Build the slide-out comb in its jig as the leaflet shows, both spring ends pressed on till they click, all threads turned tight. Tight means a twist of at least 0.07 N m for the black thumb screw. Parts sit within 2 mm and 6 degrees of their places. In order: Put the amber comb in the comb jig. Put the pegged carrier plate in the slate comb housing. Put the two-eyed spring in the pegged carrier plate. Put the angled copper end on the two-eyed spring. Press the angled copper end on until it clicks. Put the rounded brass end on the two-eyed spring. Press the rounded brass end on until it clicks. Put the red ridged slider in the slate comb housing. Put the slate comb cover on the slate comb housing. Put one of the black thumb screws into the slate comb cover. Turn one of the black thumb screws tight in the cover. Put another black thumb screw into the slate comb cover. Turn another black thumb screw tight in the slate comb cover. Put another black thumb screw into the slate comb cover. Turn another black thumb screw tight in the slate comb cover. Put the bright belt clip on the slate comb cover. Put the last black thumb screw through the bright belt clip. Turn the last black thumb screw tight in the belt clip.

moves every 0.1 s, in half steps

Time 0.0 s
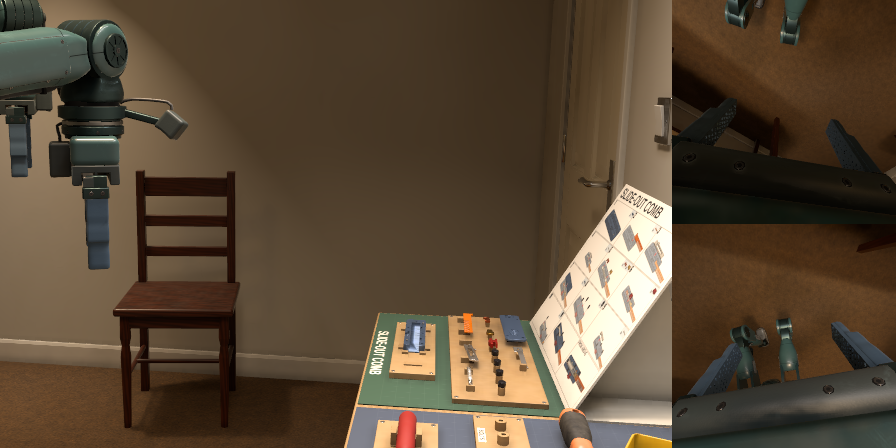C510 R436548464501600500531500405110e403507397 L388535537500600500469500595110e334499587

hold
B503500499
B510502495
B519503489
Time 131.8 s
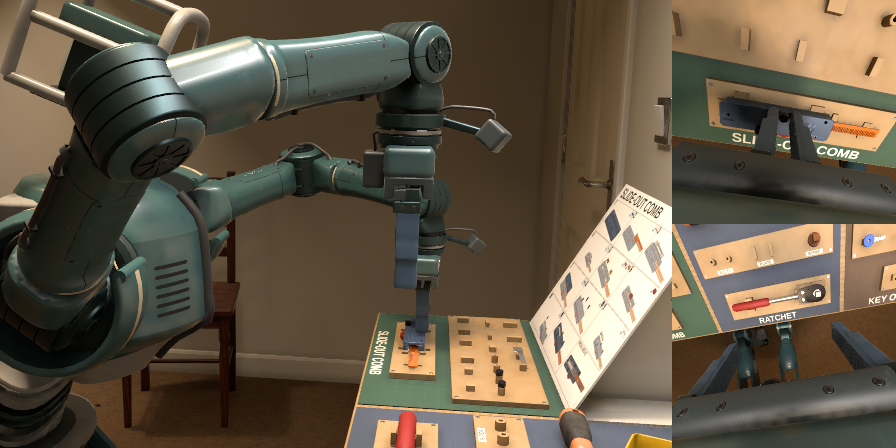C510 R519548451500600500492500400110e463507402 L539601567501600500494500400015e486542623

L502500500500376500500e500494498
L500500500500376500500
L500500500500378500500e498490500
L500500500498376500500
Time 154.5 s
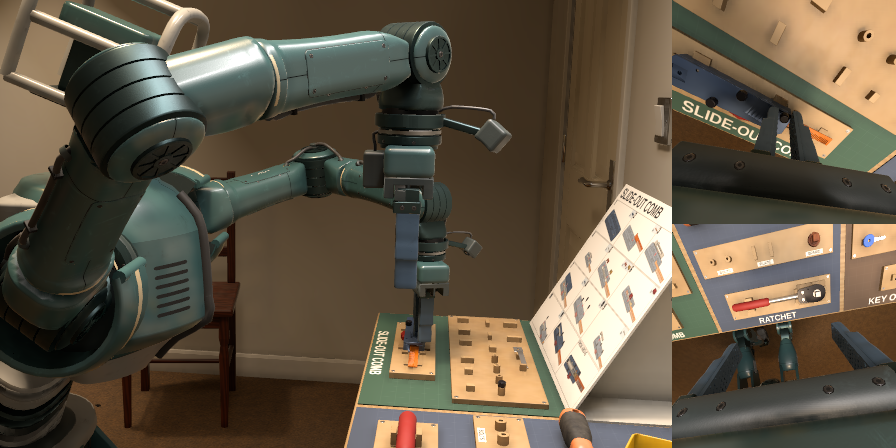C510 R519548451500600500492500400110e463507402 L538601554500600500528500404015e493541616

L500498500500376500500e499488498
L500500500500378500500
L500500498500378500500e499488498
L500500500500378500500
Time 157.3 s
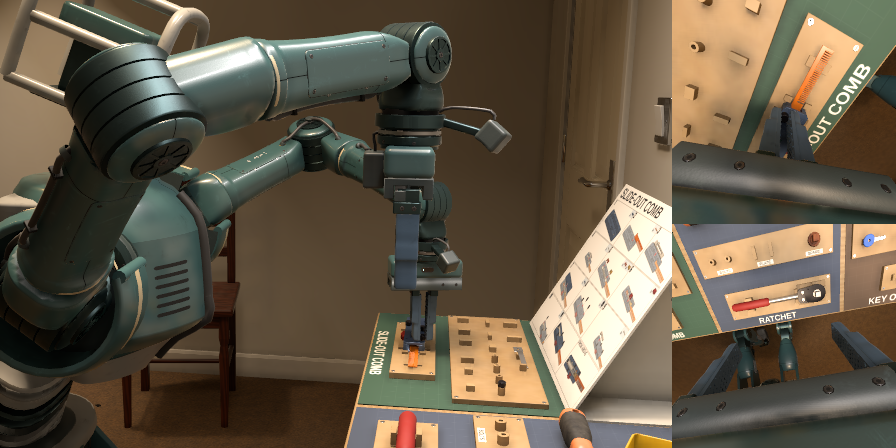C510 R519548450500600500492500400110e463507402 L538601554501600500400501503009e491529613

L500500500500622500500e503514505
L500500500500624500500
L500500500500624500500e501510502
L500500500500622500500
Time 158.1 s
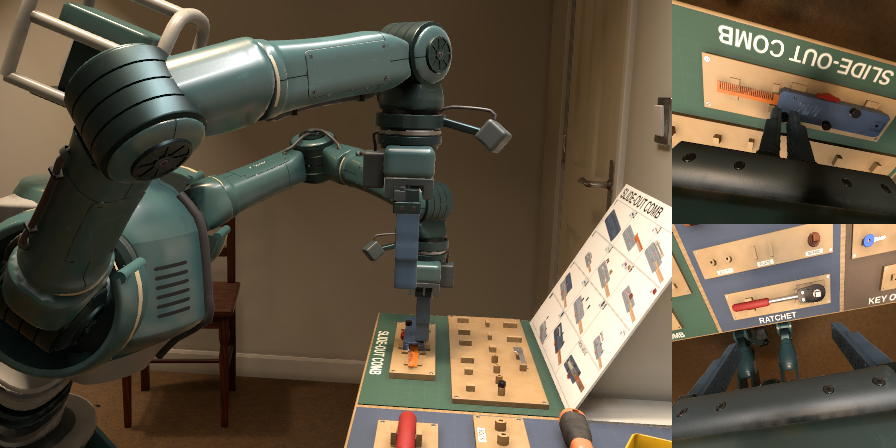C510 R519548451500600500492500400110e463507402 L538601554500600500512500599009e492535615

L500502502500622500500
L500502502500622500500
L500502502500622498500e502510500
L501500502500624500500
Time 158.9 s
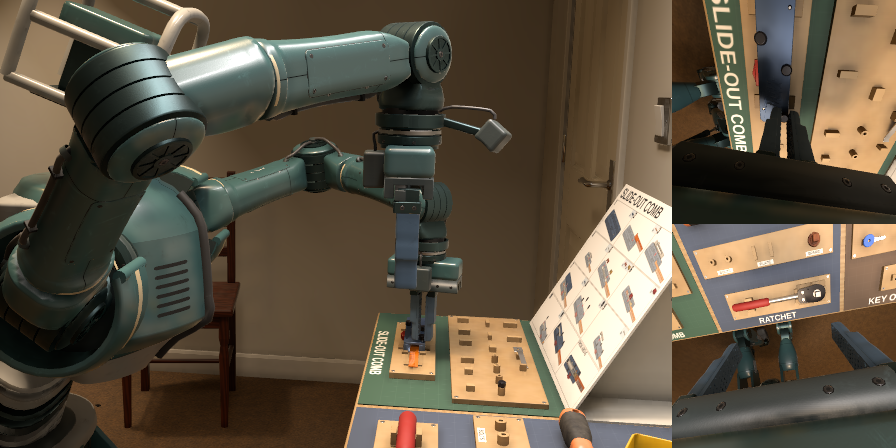C510 R519548451500600500492500400110e463507402 L538601554500600499591499459009e493539616

L500500502502624500500e502508500
L501500502502624500500
L500500502500624498500e500502500
L500500502500624500500
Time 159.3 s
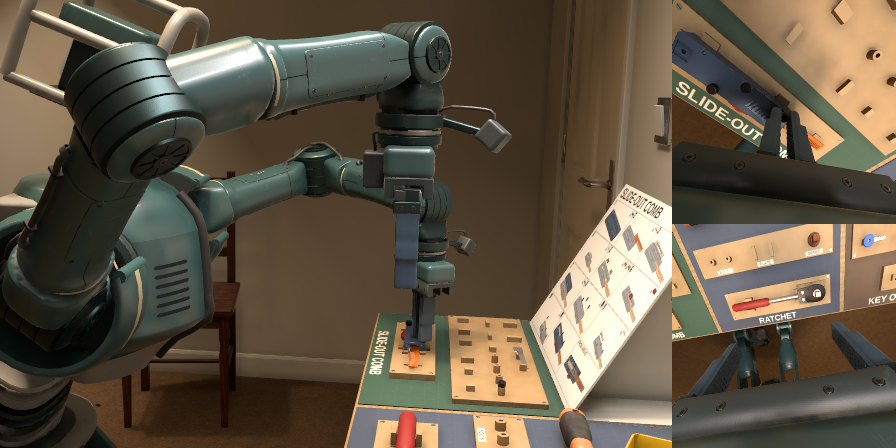C510 R519548451500600500492500400110e463507402 L538601554500600500525499403009e493541616

L500500502500622500500
L501500502500622500500e502506499
L501500502500614500500
L500500502500574500500
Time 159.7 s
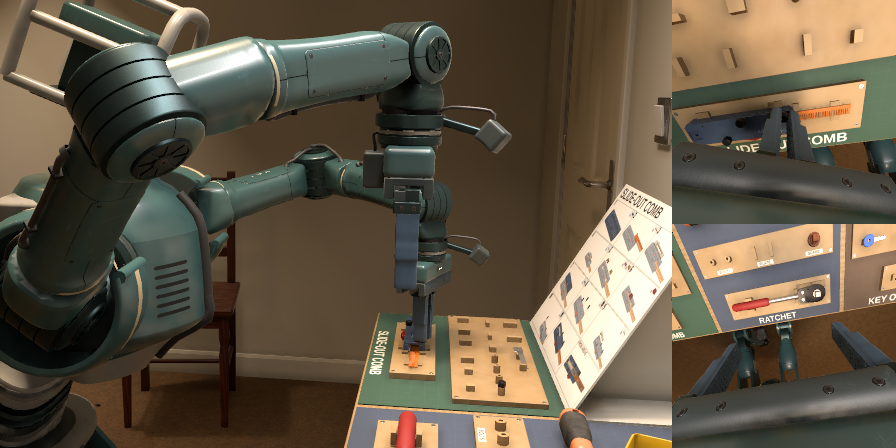C510 R519548450500600500492500400110e463507402 L538601554500600499443500418009e493543617

L500500502500530498500
hold
hold
L500500502500450500510
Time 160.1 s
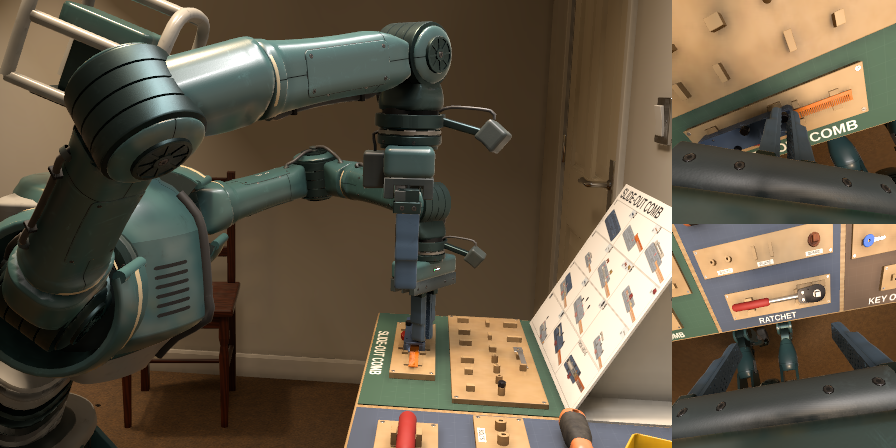C510 R519548450500600500492500400110e463507402 L538601554501600499432500427009e493543617

L500500502500400502507e501490496
L500500500500376502500
L500500498500376500500
L500500500500378500500e501492496
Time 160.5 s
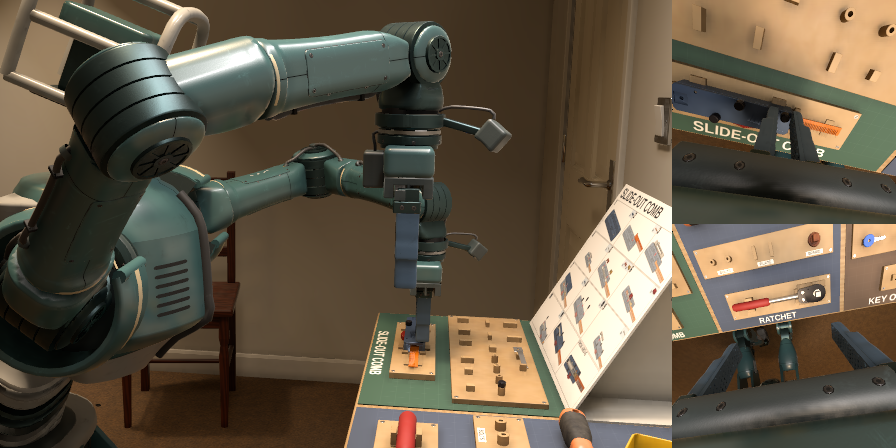C510 R519548451500600500492500400110e463507402 L538601555500600499493499400016e493542617

L500500500500376500500
L500498498500376500500e499486498
L500500500500376500500
L500500500500378500500e499488498
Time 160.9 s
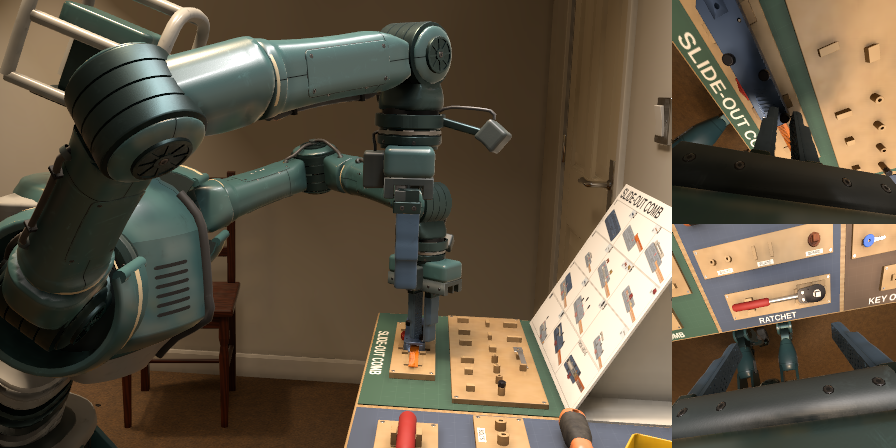C510 R519548451500600500492500400110e463507402 L538601554501600500573499432016e493540616

L500500500500378500500
L500500500500378500500
L500500500500376500500e499490498
L500500500500376500500
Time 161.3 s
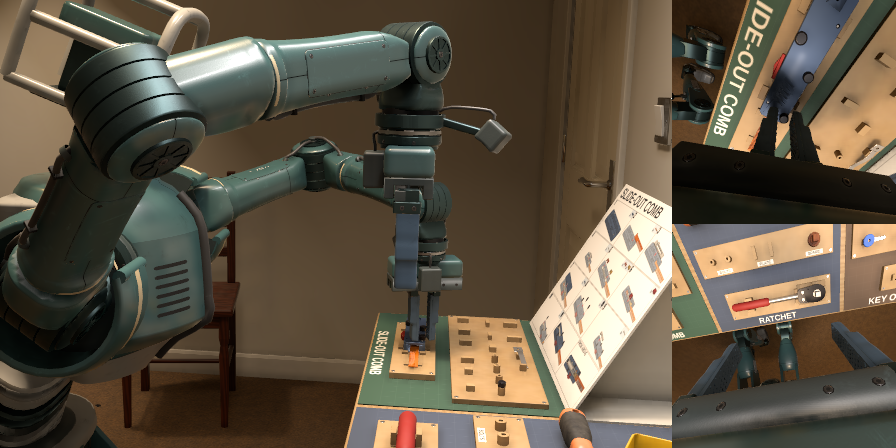C510 R519548451500600500492500400110e463507402 L538601554501600500599499513016e492538616

L500500500498378500500e499486496
L500500500498376500500
L500500500500376500500
L500500500500376502500e499488496
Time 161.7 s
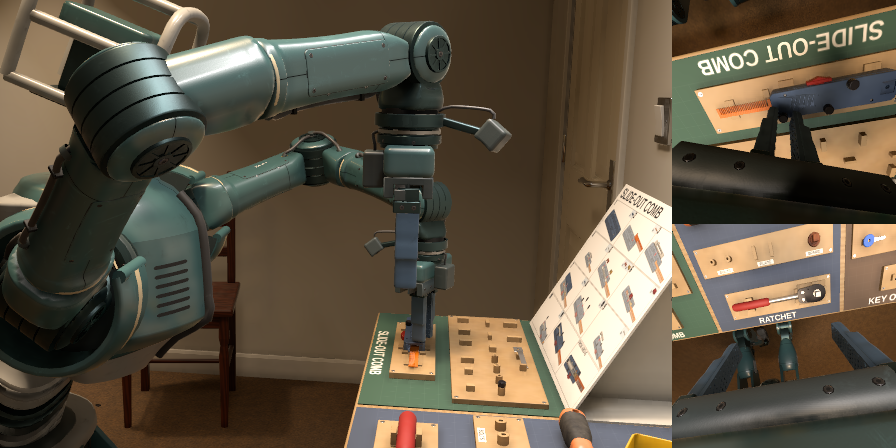C510 R519548451500600500492500400110e463507402 L538601555501600500543500590016e492536615

L500500500500378500500
L500498500500378500500
L498500500498376500500e497486497
L500500500498376500500
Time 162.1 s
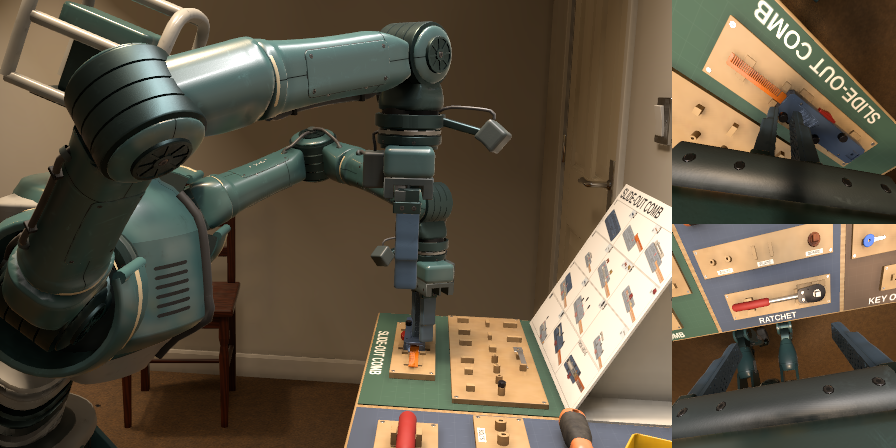C510 R519548451500600500492500400110e463507402 L538601555500600500457500590016e492533614

L500500500500376500500
L500500500500376502500e499486494
L500500500500376500500
L500500498500376500500
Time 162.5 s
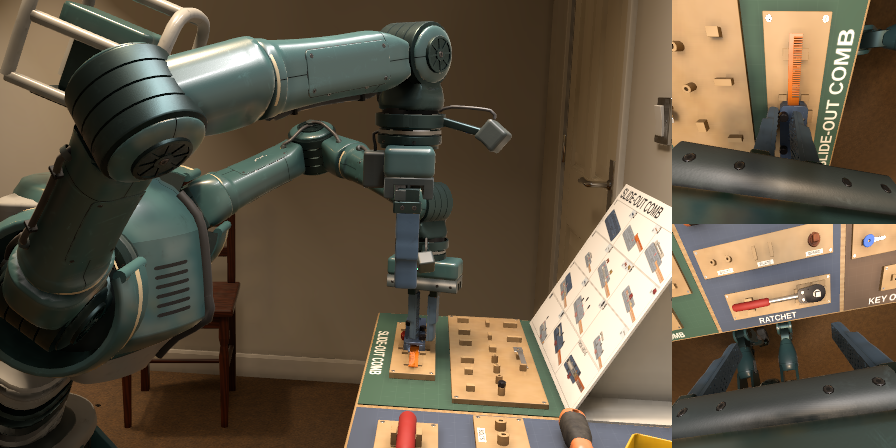C510 R519548451500600500492500400110e463507402 L538601555500600500403500523016e491530613

L500500500500386500500e498484493
L500500500500426500500
hold
L500500500500496500500
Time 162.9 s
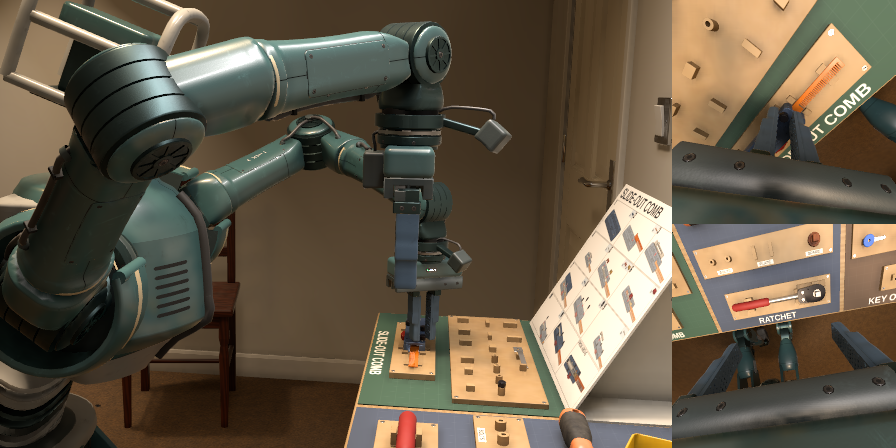C510 R519548451500600500492500400110e463507402 L538601554500600500405500469016e491528612

L500500500
L500500500500508500484
L500500500500550500500
L500500500500594500500
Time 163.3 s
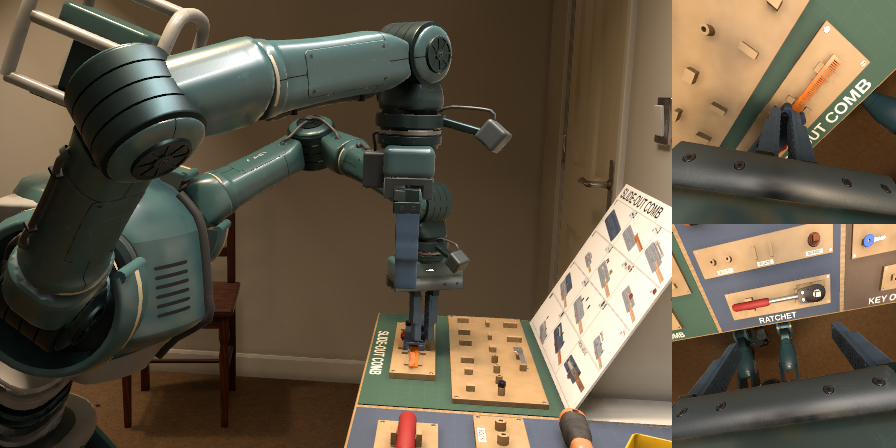C510 R519548451500600500492500400110e463507402 L538601554500600500402500483010e491529613

L500500500500618500500e501512506
L500500500500622500500
L500500500500624500500
L500500500500624500500e501512506
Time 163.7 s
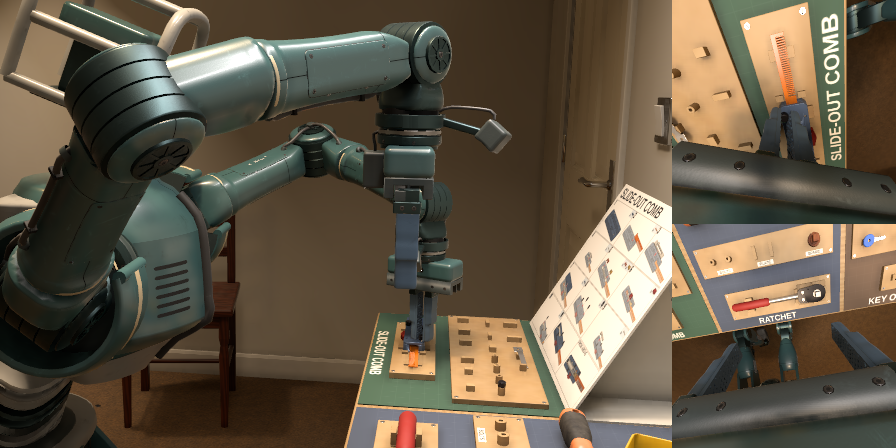C510 R519548451500600500492500400110e463507402 L538601554500600500416500554009e492532614

L500500500500622500500
L500500500500622500500
L500500502500624500500e501510502
L500500502500624500500
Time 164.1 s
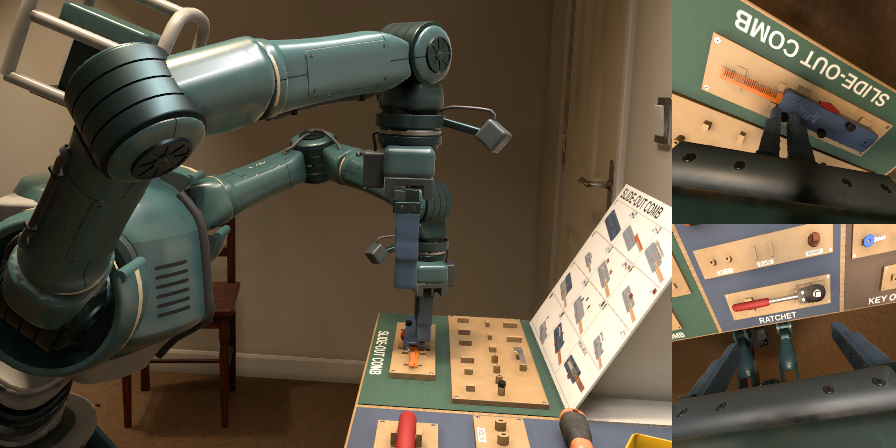C510 R519548451500600500492500400110e463507402 L538601554500600500500500600009e492535615

L500500502500622500500
L500500502500622500500e501510502
L501500502500624500500
L501500502500624498500
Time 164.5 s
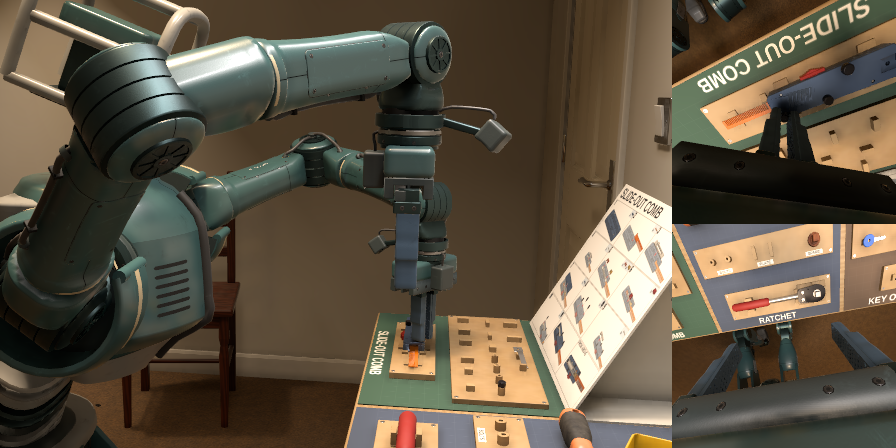C510 R519548450500600500492500400110e463507402 L538601554500600499578500563009e492537616

L500500502500624498500e502510500
L500502502502624500500
L500500502502622500500e502504499
L501500502500622500500
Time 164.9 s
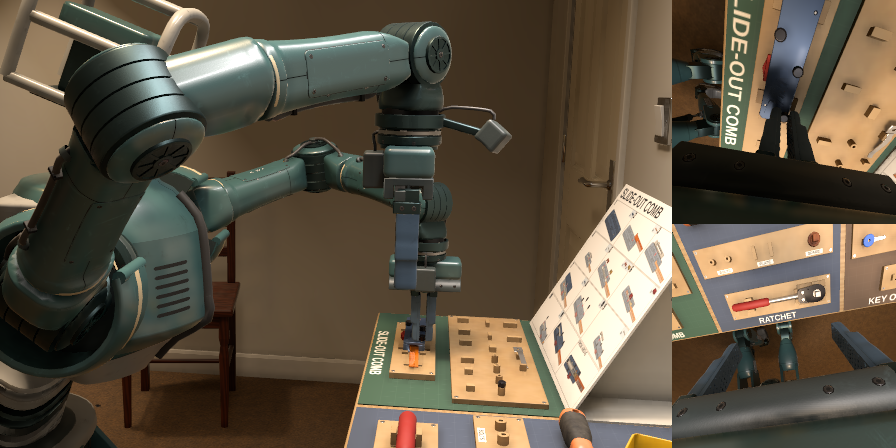C510 R519548450500600500492500400110e463507402 L538601554500600500598500479009e493539616

L500500502500622498500
L500500502500624498500e500506502
L500500502500624500500
L501500502502622500500
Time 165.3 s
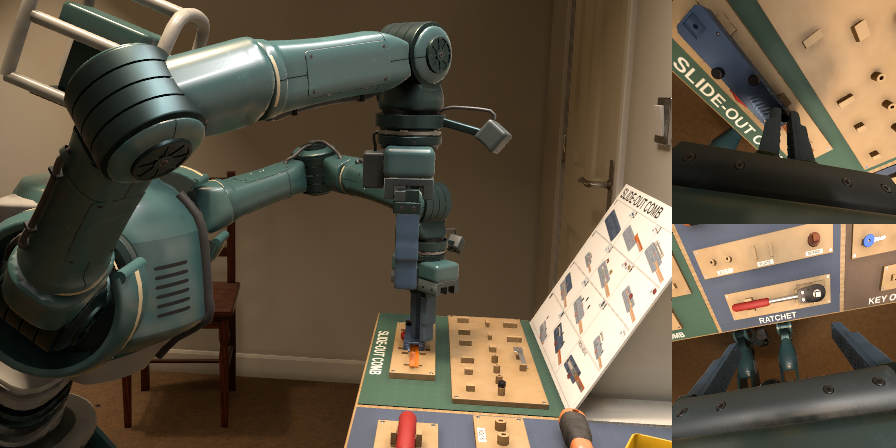C510 R519548450500600500492500400110e463507402 L537601554500600499546499411009e493541616

L501500502502624500500e502506500
L500500502500624500500
L500500502500624500500e500504502
L500500502500616500500
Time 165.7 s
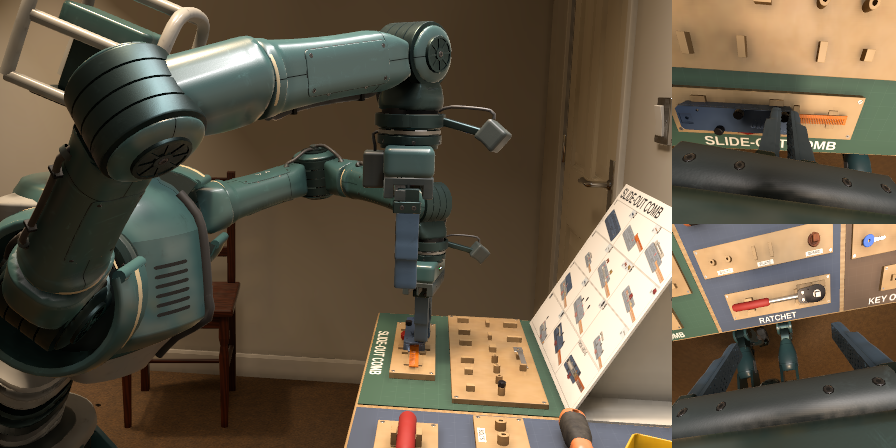C510 R519548451500600500492500400110e463507402 L537601554500600499461499408009e493542617

L501500502500574500500
L501500502500528500500
hold
hold
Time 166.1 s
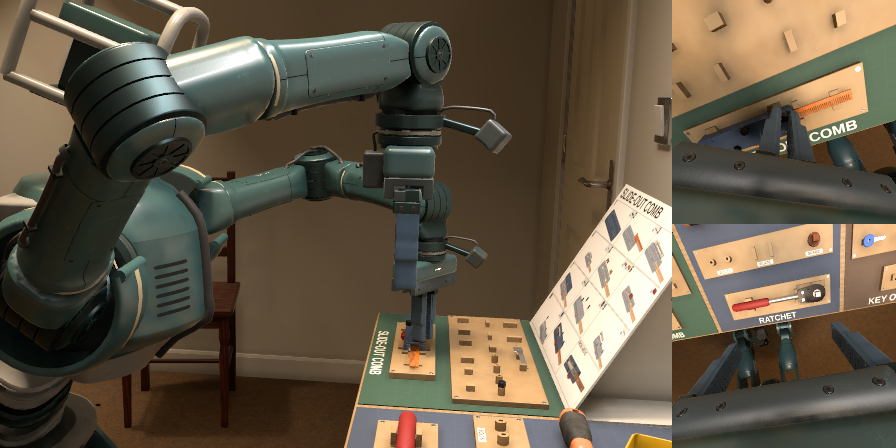C510 R519548450500600500492500400110e463507402 L538601554500600499433499426009e493543617

L500500502500450498510e498492500
L500500502500400500506
L500500502500376500500
L500500498500376500500e501490496
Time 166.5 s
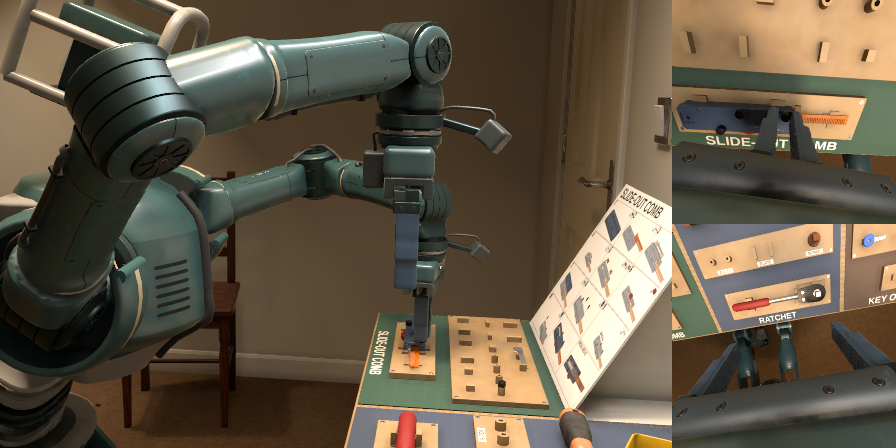C510 R519548451500600500492500400110e463507402 L538601555500600499482499402015e493542617

L500500498500378500500
L500500500500378500500e499488498
L500500500500376500500
L500500500500376500500
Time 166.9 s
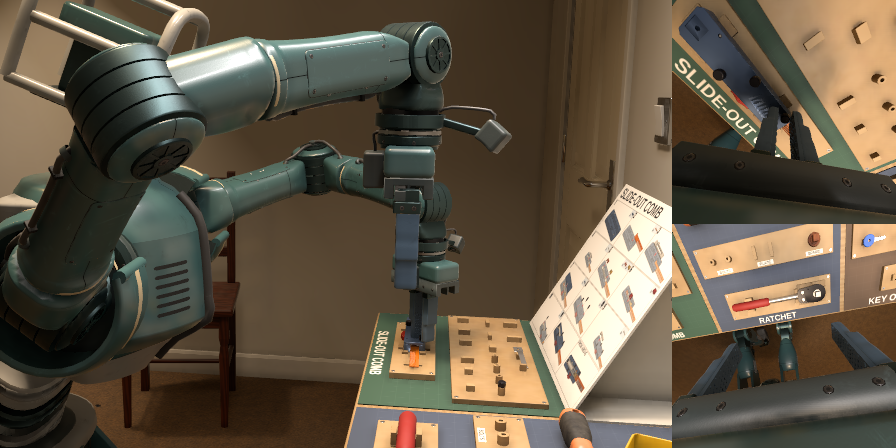C510 R519548451500600500492500400110e463507402 L538601555501600500565499424015e493540616

L500500500500376500500e499488498
L500500500500376500500
L500498498500378500500
L500500500498378500500e499490498
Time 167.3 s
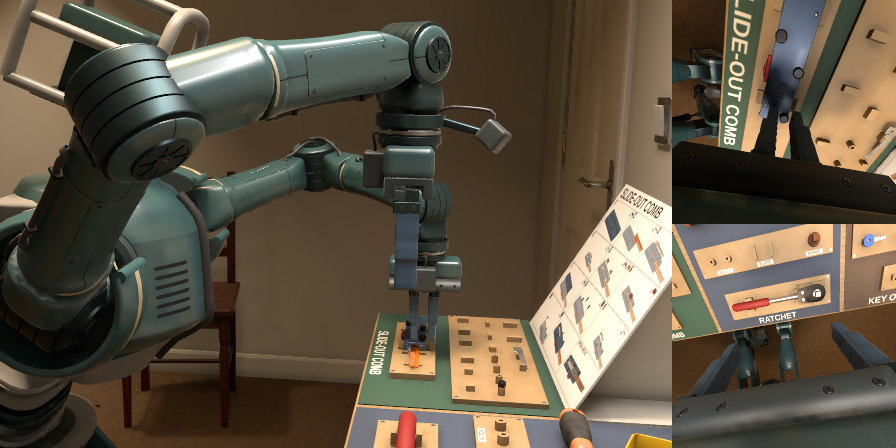C510 R519548451500600500492500400110e463507402 L538601554500600500600500491015e493539616

L500500500498378500500
L498500500500376500500
L498500500500376502500e499488498
L500500500500376500500
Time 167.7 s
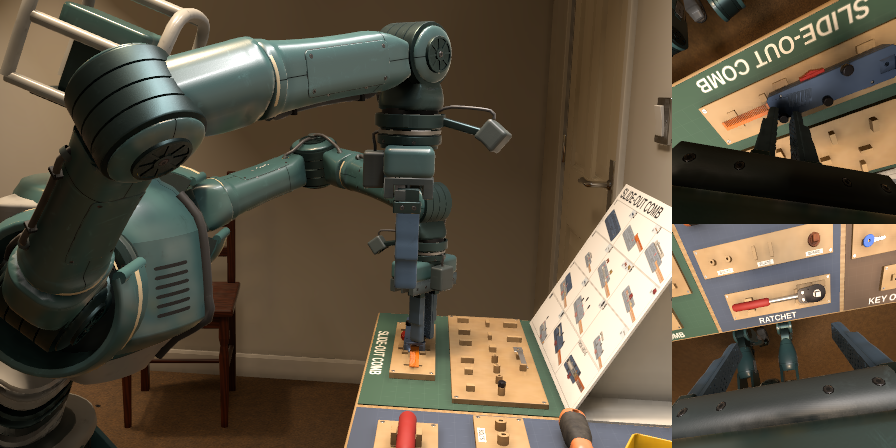C510 R519548451500600500492500400110e463507402 L537601554500600500561500579015e492536615

L502498500500378500500
L500500500500376500500e499488496
L500500500500376500500
L498500500500376500500e497484495
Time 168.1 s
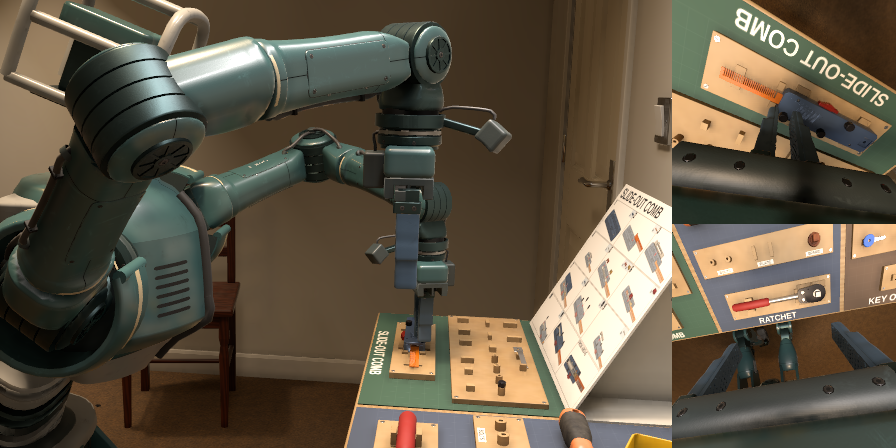C510 R519548451500600500492500400110e463507402 L538601554500600500477500597015e492534615

L500500500498378500500
L500500500498378500500e497486497
L500500500500378500500
L500500500500376500500e499484494
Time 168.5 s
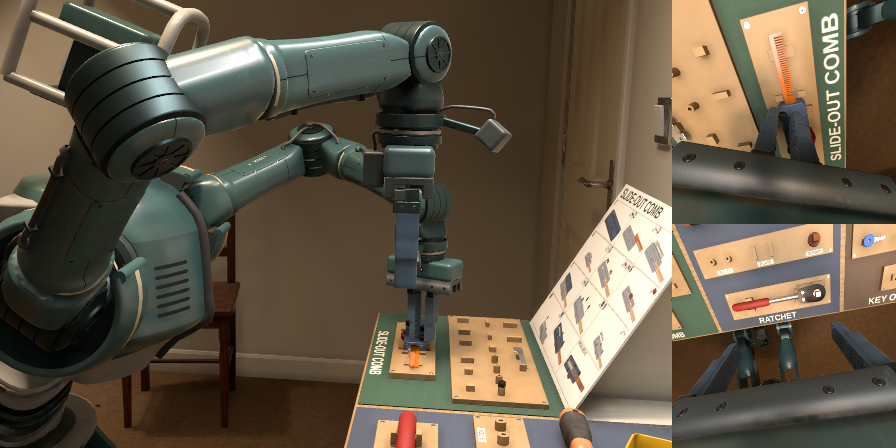C510 R519548451500600500492500400110e463507402 L538601555501600500410501545015e491531614

L500500500500376500500
L500498500500386500500e498484493
L500500500500426500500
hold
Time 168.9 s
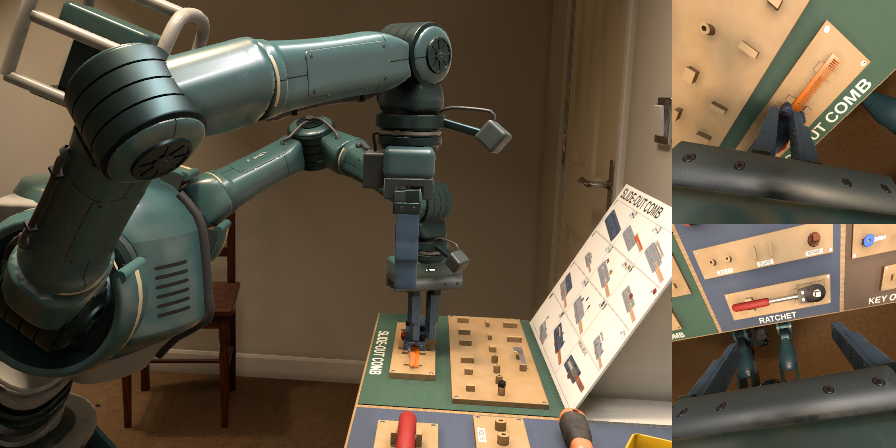C510 R519548450500600500492500400110e463507402 L538601554501600500404500471015e491528613

hold
L500500500500500500500
hold
hold
L500500500500550500485
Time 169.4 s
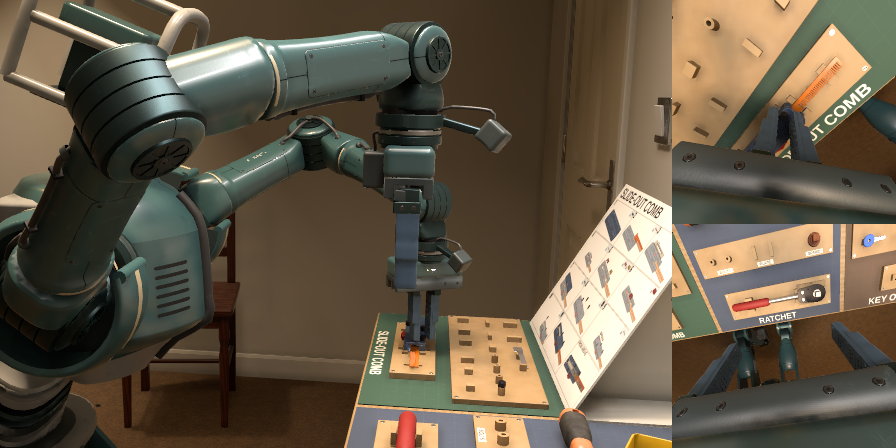C510 R519548451500600500492500400110e463507402 L538601554501600500404500472015e491528613

L500500500500600500500e501512506
L500500500500622500500
L500500500500622500500
L500500500500622500500e501512504
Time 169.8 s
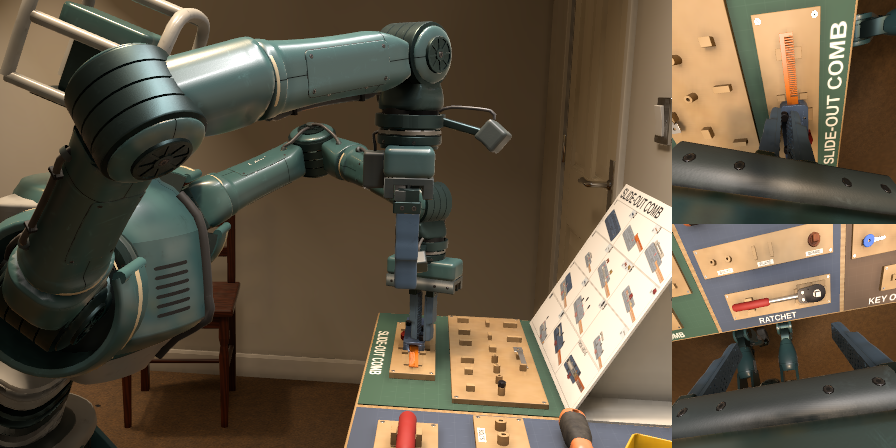C510 R519548451500600500492500400110e463507402 L538601554501600500416501554009e492532614

L500500500500624500500
L500500500500624500500
L500500500500624500500e501510504
L500500500500624500500
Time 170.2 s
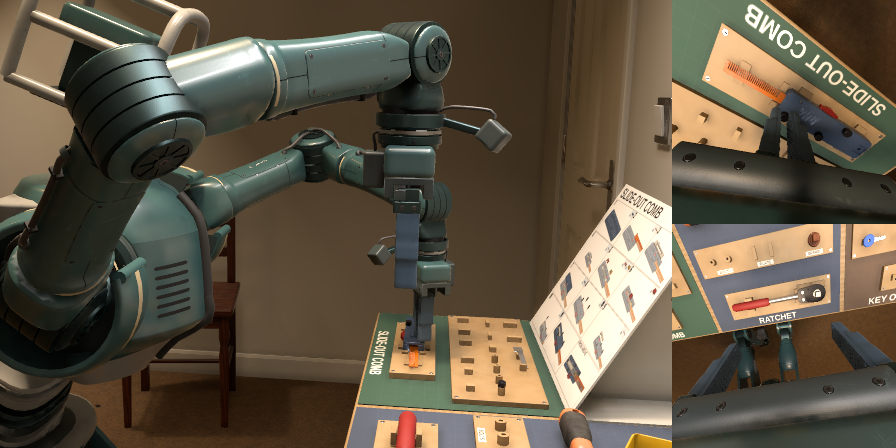C510 R519548451500600500492500400110e463507402 L538601554500600499478501598009e492534615

L500500502500624500500
L500500502500622500500e501510502
L500500502500622500500
L500500502502624499500
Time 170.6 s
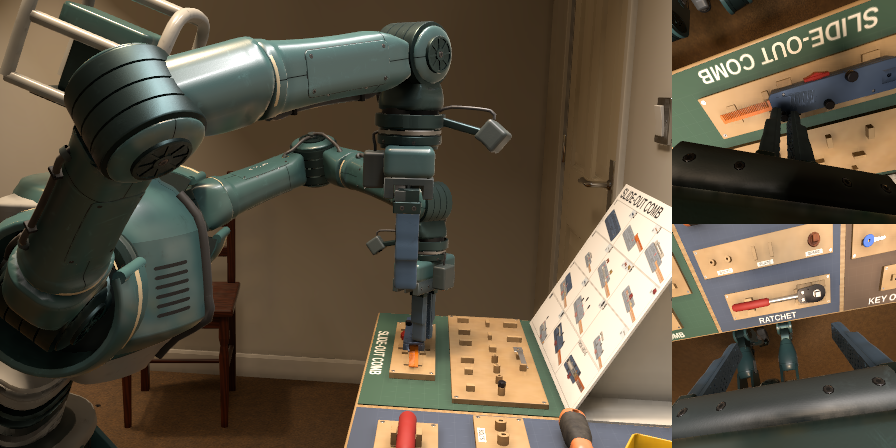C510 R519548450500600500492500400110e463507402 L538601554500600499570500571009e492536615

L500500502502624499500e501508502
L501500502502624500500
L501500502502622500500
L500500502500624500500e500506502
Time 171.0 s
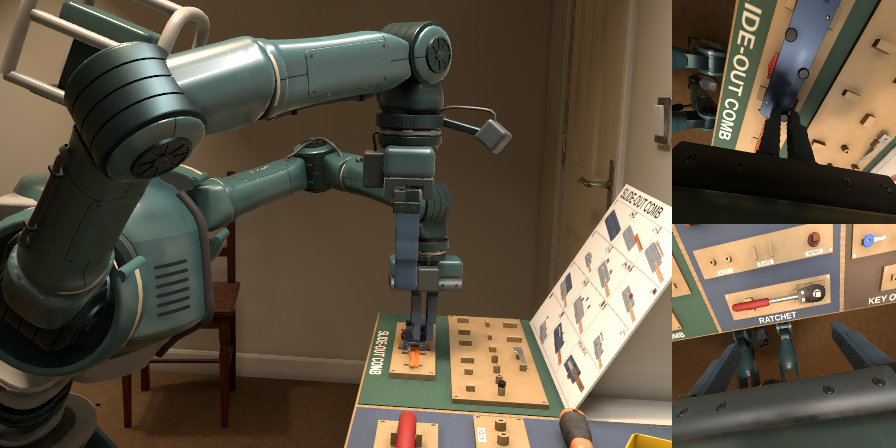C510 R519548450500600500492500400110e463507402 L538601554500600500600500491009e493539616

L500500502500624500500
L500500502500624500500
L501500502500622498500e500506502
L501500502500622498500
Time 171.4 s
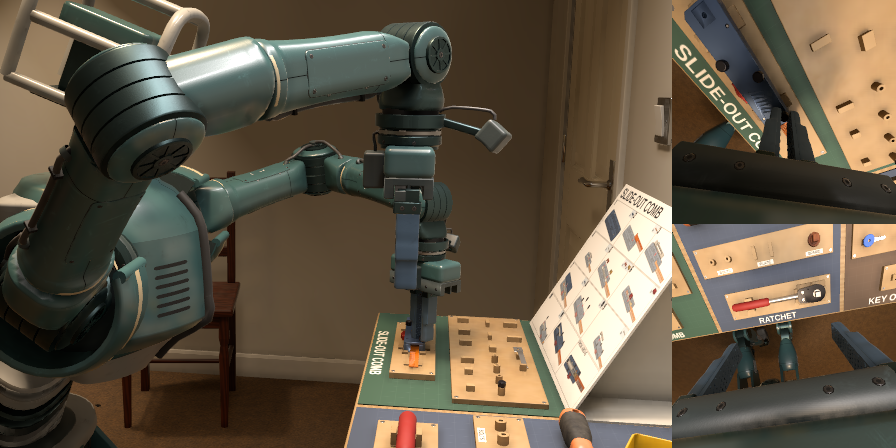C510 R519548450500600500492500400110e463507402 L538601554500600499556499417009e493540616

L500500502500624498500
L501500502500624500500e500504502
L501500502502622500500
L501500502500622500500
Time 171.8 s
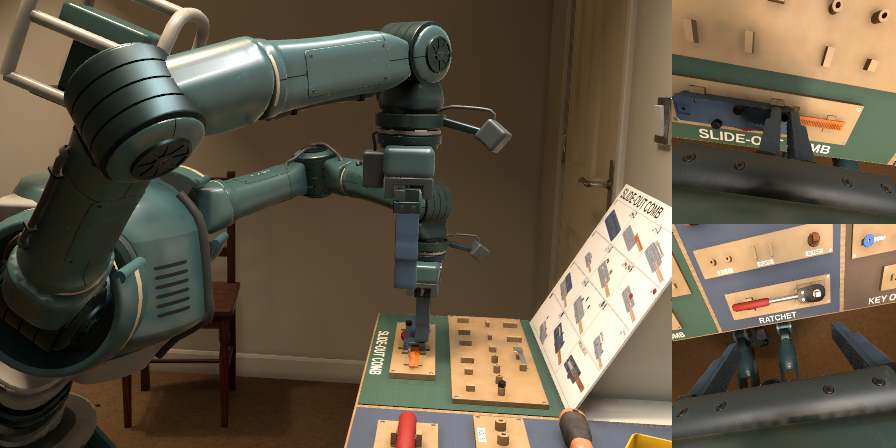C510 R519548451500600500492500400110e463507402 L538601554500600500471500404009e493542616

L500500502500616498500
L500500502500574498500
L500500502500530500500e500496498
hold
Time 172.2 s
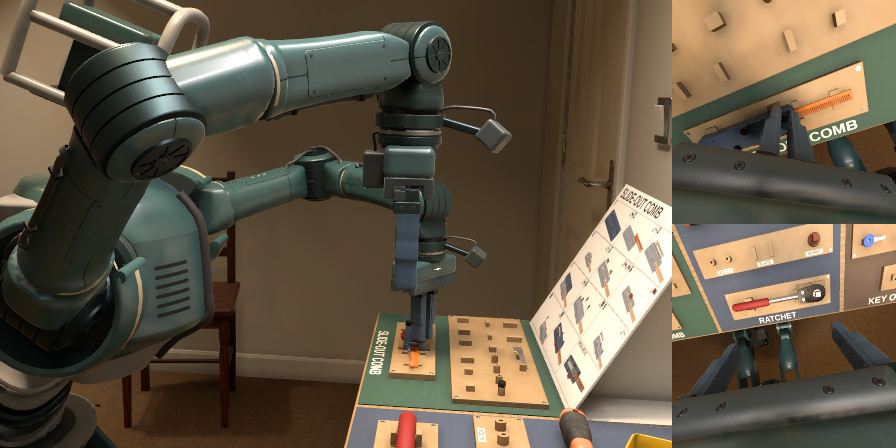C510 R519548450500600500492500400110e463507402 L538601554500600499432500427009e493543617

hold
L500500500500452500510
L500500500500406500506
L500500500500386500500e498490500
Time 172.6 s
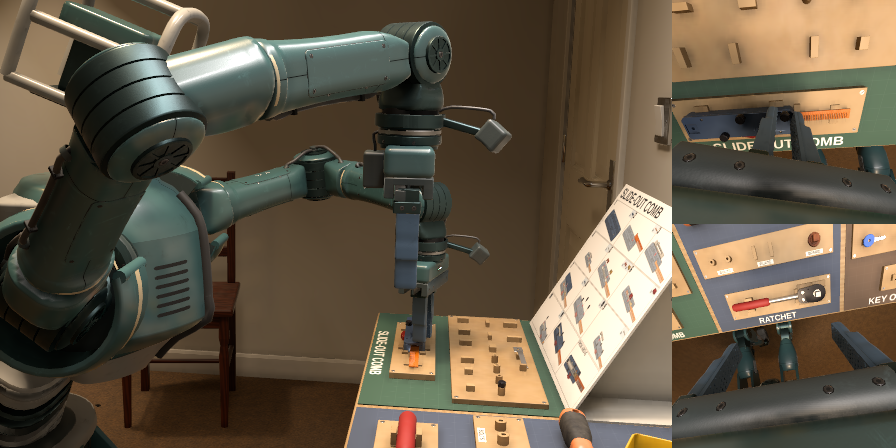C510 R519548451500600500492500400110e463507402 L538601555500600499468500405015e493543617

L500500500500386500500
L500500500500384500500
L500500500500384500500e498490500
L500500500500386500500
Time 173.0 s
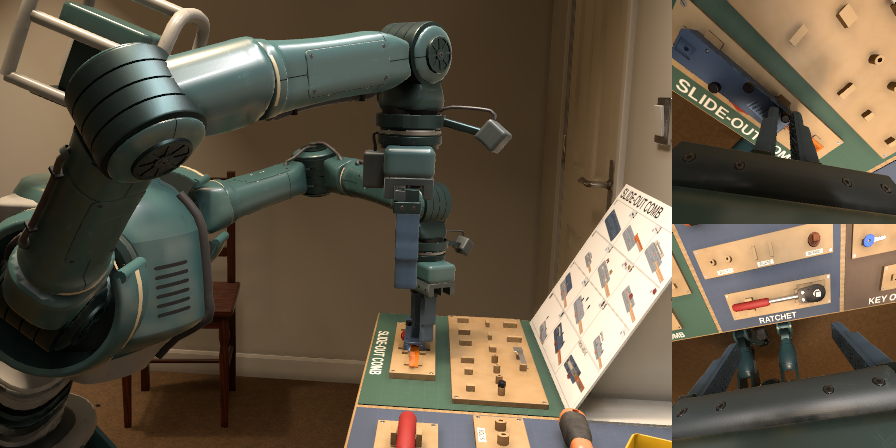C510 R519548451500600500492500400110e463507402 L538601555501600500548499412015e493541617

L500498498500386500500
L500500500500386500500e498490500
L500500500500384500500
L500500500500386500500
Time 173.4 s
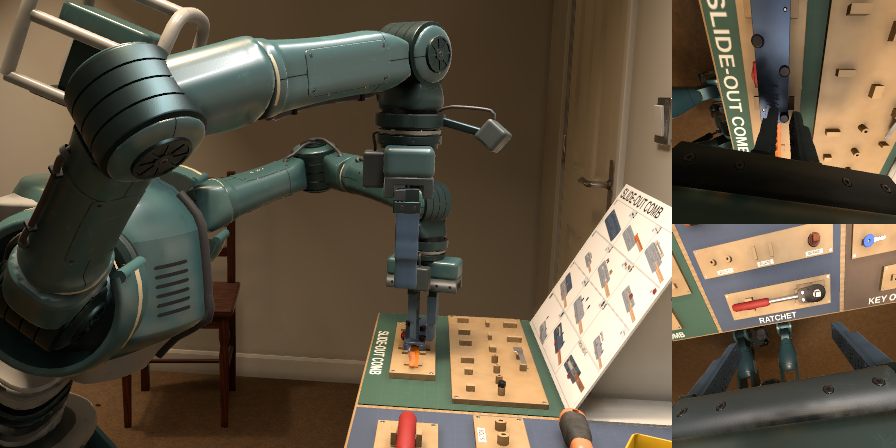C510 R519548451500600500492500400110e463507402 L538601554501600500597499476015e493539616

L500502500500386500500e499490498
L500500500498386500500
L500498500498384500500
L500500500500384500500e498490500
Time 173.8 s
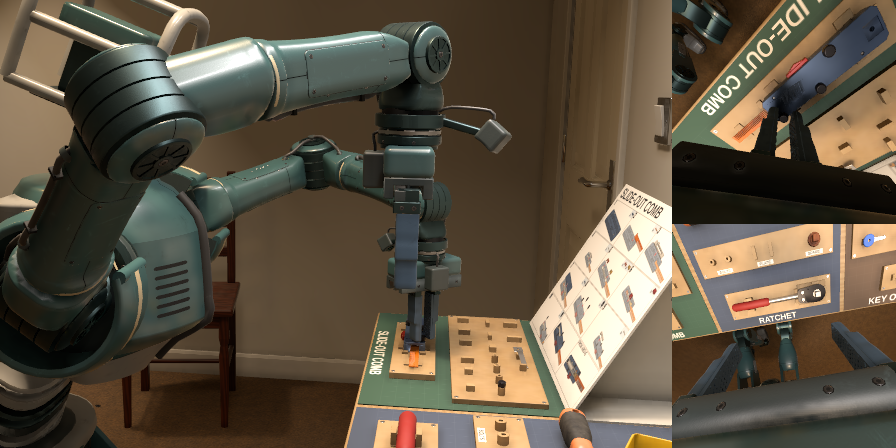C510 R519548451500600500492500400110e463507402 L538601555501600499584500555015e492538616

L500500500500386500500
L500500498500386500500e499486496
L500500500498386501500
L500500500500386500500
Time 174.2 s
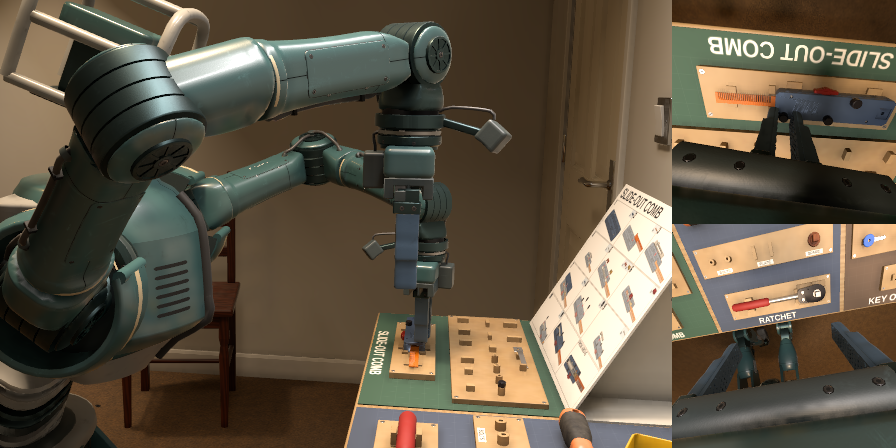C510 R519548451500600500492500400110e463507402 L538601555500600499517501599015e492536615

L500500500500386500500e499486496
L500500500500386500500
L500500500500386500500
L500500500500386500500e496488499
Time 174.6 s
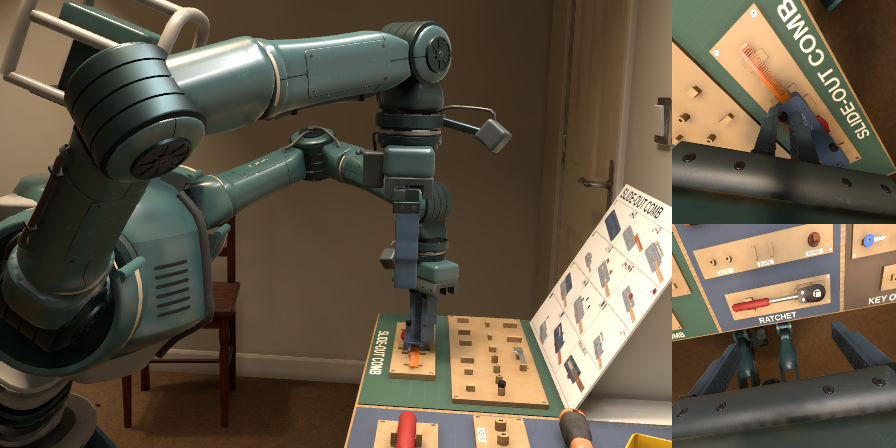C510 R519548451500600500492500400110e463507402 L538601554500600500439500579015e492533614

L500500500498392500500
L500500500498430500500
hold
L500500500500496500500
